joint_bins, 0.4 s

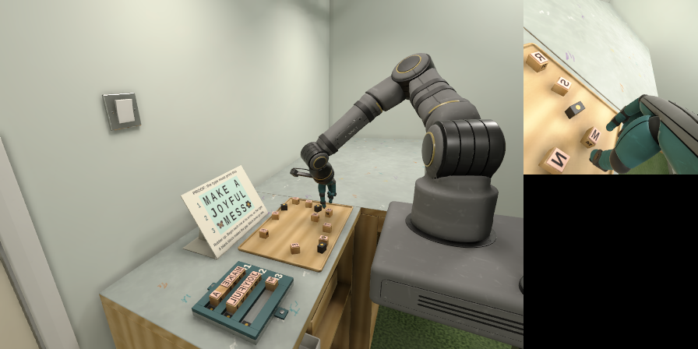R joints 74 57 59 120 81 -77 -38, 372 -227 61, 0 0 -100, -17 -98 0, 19, tips 13 17 104, 12 62 105, 5 36 62. Torso joints 573. Base. Camera 126 595 452, 49 -81 -31, -87 -49 -7

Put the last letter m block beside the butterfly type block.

130 129 123 128 121 135 124 60 128 128 128 128 128 128 128 128 128 128 128 128 128
